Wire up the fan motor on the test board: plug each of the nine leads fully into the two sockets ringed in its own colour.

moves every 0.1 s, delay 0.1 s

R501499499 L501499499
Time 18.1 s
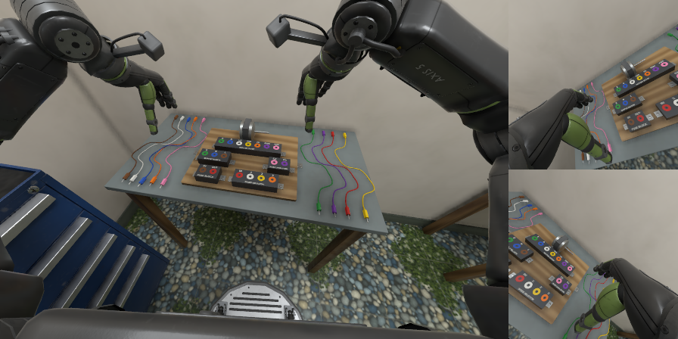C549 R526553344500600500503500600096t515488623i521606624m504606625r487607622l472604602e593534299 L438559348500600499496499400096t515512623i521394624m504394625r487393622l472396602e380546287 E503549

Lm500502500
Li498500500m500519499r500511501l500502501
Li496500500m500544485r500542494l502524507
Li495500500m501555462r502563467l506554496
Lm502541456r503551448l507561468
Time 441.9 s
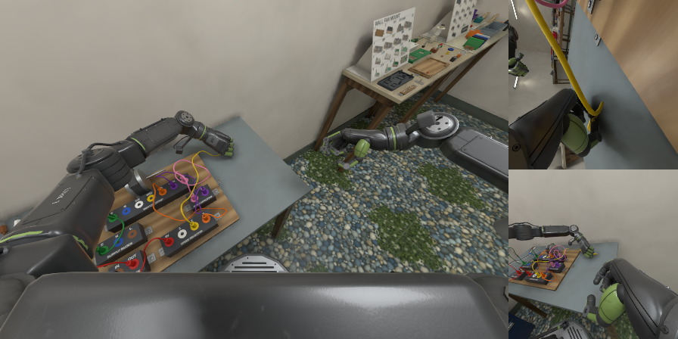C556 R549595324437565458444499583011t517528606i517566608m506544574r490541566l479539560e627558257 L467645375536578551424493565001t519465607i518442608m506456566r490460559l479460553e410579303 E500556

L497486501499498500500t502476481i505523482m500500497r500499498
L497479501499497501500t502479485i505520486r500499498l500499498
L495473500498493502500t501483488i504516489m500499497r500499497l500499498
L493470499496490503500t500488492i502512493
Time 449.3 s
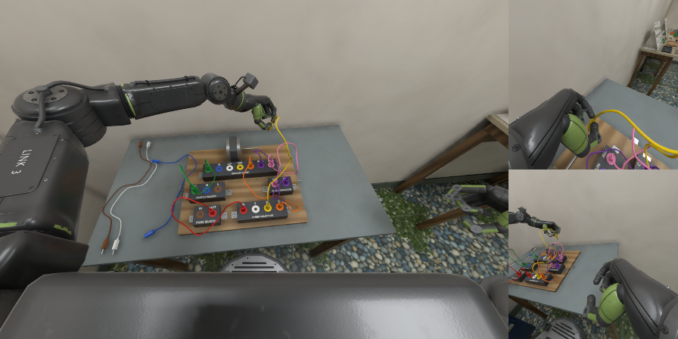C556 R611595286424565495492499600011t517528606i517566608m506544574r490541566l479539560e621535203 L511599363551581471451500413002t517466607i519443608m506455563r490457556l478458551e413548312 E500556

R510499487500503500500e496501492 L519499498500503500500 B498505516
R508498487500503500500e496501492 L517499498500503500500 B499504515
R507499489500503499500 L515499498500502500500 B499504514
R507499491500502499500 L514499499500502499500 B499504513
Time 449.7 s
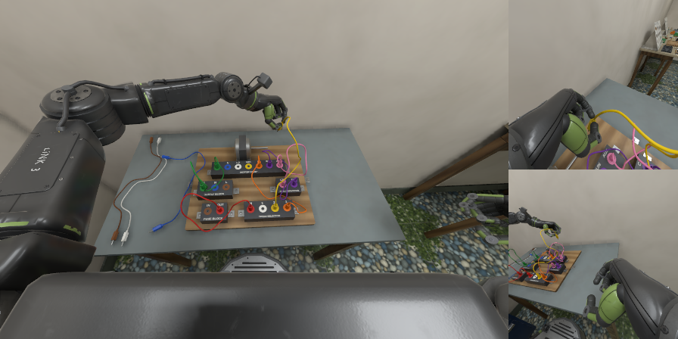C556 R615595281424565498497499600011t517528606i517566608m506544574r490541566l479539560e619535199 L520599363549581469447500415002t517466607i519443608m506455563r490457556l478458551e420550315 E500556

R506499491500502500500 L512499498500502499500 B499503511
R505499491500502500500 L510499498500502500500 B499503509
R504499492 L509498498 B500502508
R503498494500501500500 L507498498500501500500 B500502507
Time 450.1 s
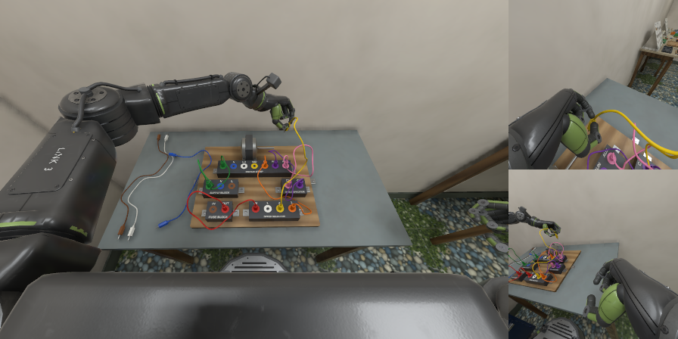C556 R618595277424565501500499600011t517528606i517566608m506544574r490541566l479539560e618535197 L525599362549581467444500417002t517466607i519443608m506455563r490457556l478458551e425551315 E500556

R502499496 L505499499 B500502506
R501499496500501500500 L504499499500501500500 B499501504
R500498497 L502498499 B499500502
R500499497
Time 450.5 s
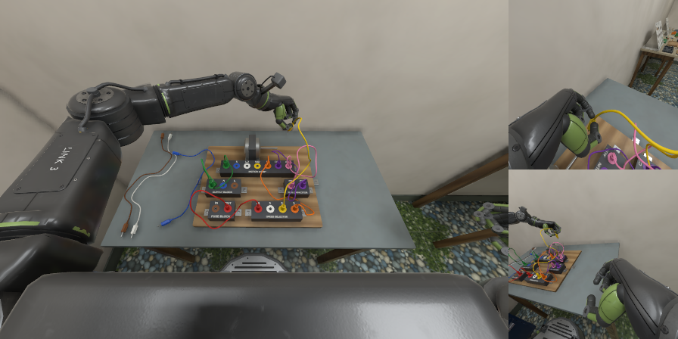C556 R620595276424565502501499600011t517528606i517566608m506544574r490541566l479539560e617535196 L528599362548581467443500418002t517466607i519443608m506455563r490457556l478458551e428551315 E500556

hold
hold
hold
R494499504500499499500e501506500 L496499498500497499500
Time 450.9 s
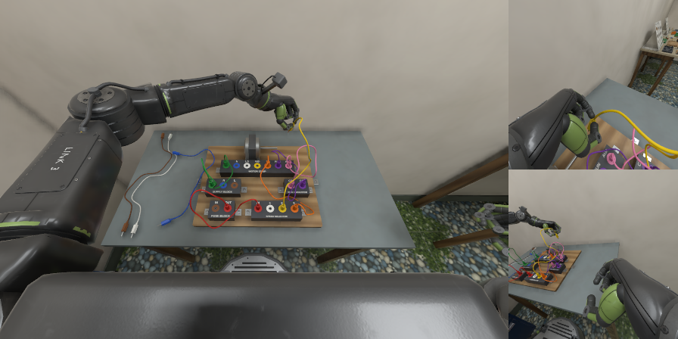C556 R620595275424565502501499600011t517528606i517566608m506544574r490541566l479539560e617535196 L528599362548581467443500418002t517466607i519443608m506455563r490457556l478458551e428551316 E500556

R489499509500498499500e502512500 L493499496499494499500
R481498517500497498500e504515503 L487499493499489498500
R475499524500495498500e506518506 L483499490499485497500
R472499527500495497500e508519510 L481499488498484497500e481474494
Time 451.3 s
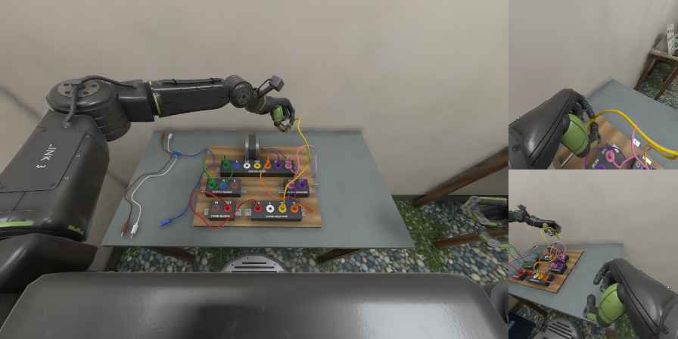C556 R614596281426567498497499600011t517528606i517566608m506544574r490541566l479539560e617539196 L524599360554580472454500411002t517466607i519443608m506455563r490457556l478458551e423547315 E500556

R473498527500495497500e508516512 L483499488498485497500e481491494
R474498526501495497500e509510515 L484500488498485496500e479511494
R468498532501494496500e513503525 L480500487498481495500e471531490
R460498540500493496500e517500537 L474500486499476495500
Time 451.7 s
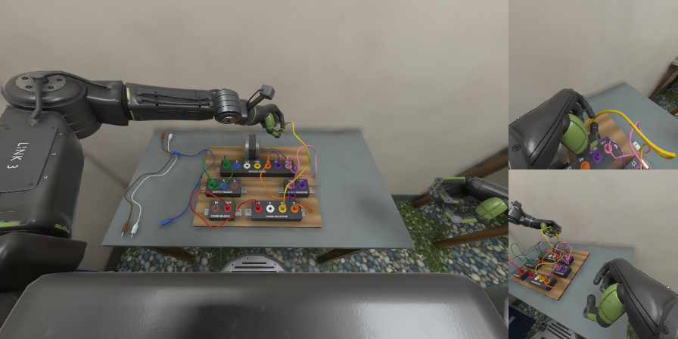C556 R602596293429570493489499599011t517528606i517566608m506544574r490541566l479539560e621546201 L518599355563576484476499403002t517466607i519443608m506455563r490457556l478458551e414543312 E500556

R456499544500492495500e517500544 L472500487500473494500t502486492i503514490
R456499544501491495500 L475502487501472493500t502483490i504517488
R456499544501491495500 L479509487501472493500t502481488i504519486
R457498544501492495500 L483513489501473494500t503478486i505521484e503533494
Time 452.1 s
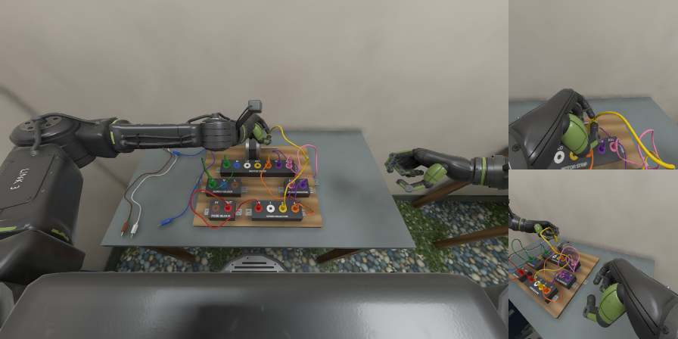C556 R584595313435575484475500597011t517528606i517566608m506544574r490541566l479539560e628545220 L507600350570570512517500401002t518466607i518443608m506455563r490457556l478458551e403559306 E500556

R460504541502492496500 L486520491501474495500t503475484i505522482e512532497
R464511537502492496500 L489524493502475495500t504474481i506523480e519533498
R470515529501493496500 L492528494503478495500e521537495
R477516522502495496500 L495527495503482496500t505472479i506524482e519540490
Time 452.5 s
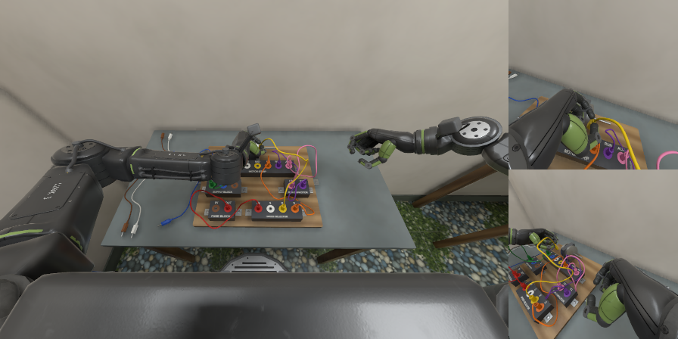C556 R567599330443579477463500593011t517528606i517566608m506544574r490541566l479539560e630549246 L501609348565564540553499415002t517466608i519444607m506455563r490457556l478458551e406574303 E500556

R485516513502496497500 L496525496502487498500t504474481i505522485e515538486
R492513506 L498520497501493499500t503477485i504518489m500499499r500499499l500499499e509530485
R497508502 L499515498500497500500t502481488i503515491m500499498r500499498e505521488
L499509499500499500500t502484490i503513493r500500499e502513492
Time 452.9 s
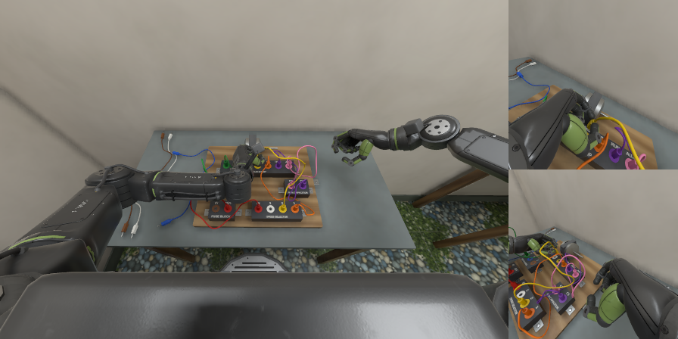C556 R561606335446581475458500591011t517528606i517566608m506544574r490541566l479539560e628551257 L500620347560561552566500425002t517466608i519444608m506455562r490456555l477458550e412590298 E500556

R499499499500500500500 L499504499m500501500e501507495
L499501499r500500501l501501501
hold
R499499499
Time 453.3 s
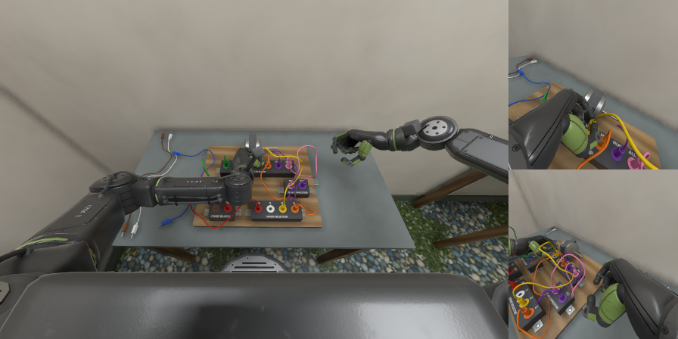C556 R561607335446581475458500591011t517528606i517566608m506544574r490541566l479539560e628552258 L499622347559561553566500425002t517466608i518444609m506455561r490456555l478458550e413593295 E500556

hold
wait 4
L498499499
hold
R498498499
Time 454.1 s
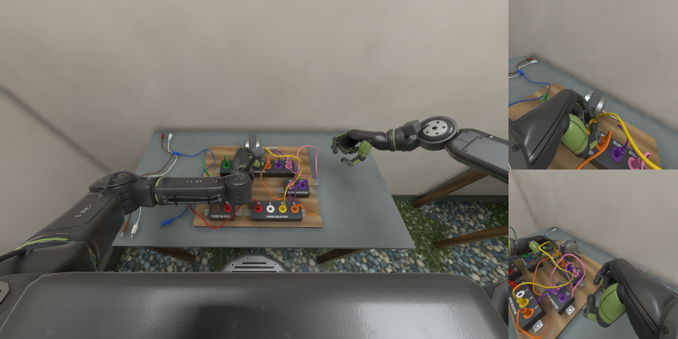C556 R561607335446581475458500591011t517528606i517566608m506544574r490541566l479539560e627552258 L499622347559561553566500425002t517466608i518444609m506455562r490456556l478458551e413593295 E500556

hold
hold
R499499499 L499500499499500500500
L498502499498500500500
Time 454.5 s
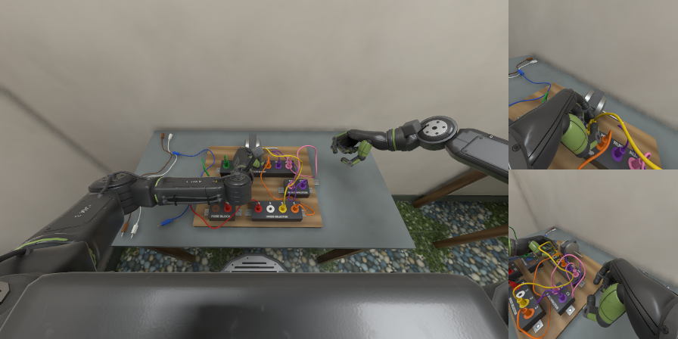C556 R561607335446581476459500591011t517528606i517566608m506544574r490541566l479539560e627551258 L499622347559561552566500425002t517466608i518444609m506455562r490456556l478458551e413593295 E500556

L498504499497500500500
L498504499497500501500
L498504500497500501500
L498503500497499500500
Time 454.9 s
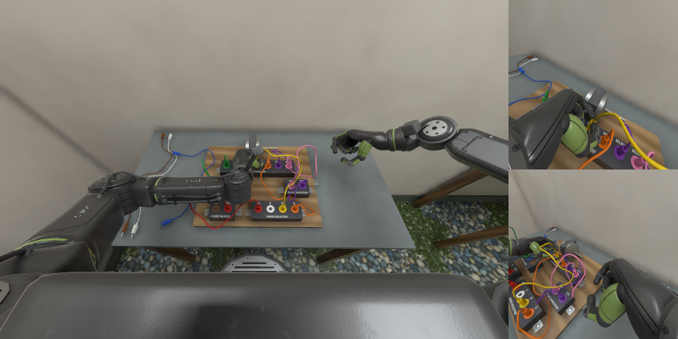C556 R561607335446581476458500591011t517528606i517566608m506544574r490541566l479539560e628552258 L499624347559564550566497425002t517466608i518444609m506455562r490456556l478458551e412593295 E500556

L498503499
L499503499500500500500
L499503499
L499502499
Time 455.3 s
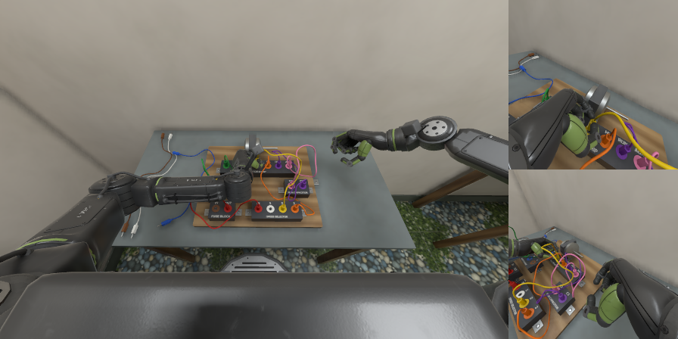C556 R561607335446581475458500591011t517528606i517566608m506544574r490541566l479539560e627552258 L498626347558565549567495426002t517466608i518444609m506455562r490456556l478458551e413594295 E500556

L499502499
L499502499
L499502499
hold
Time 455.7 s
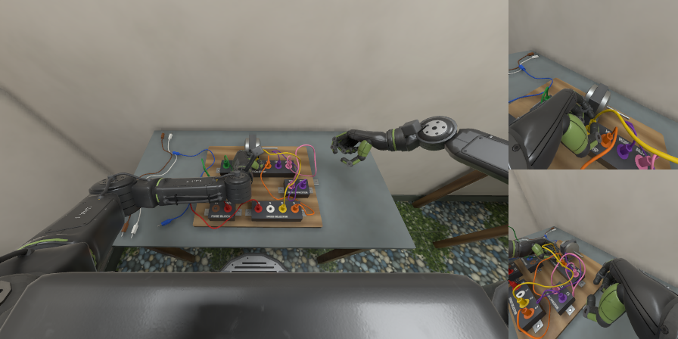C556 R561607335446581475458500591011t517528606i517566608m506544574r490541566l479539560e627552258 L498627347558565549567496426002t517466607i518444609m506455562r490456556l478458551e413594295 E500556

Lt502482490i504517489m500500501r500501500
Lt503479487i505519486
Lt503477485i505521484
L499499499t504474482i506524481
Lt504473482
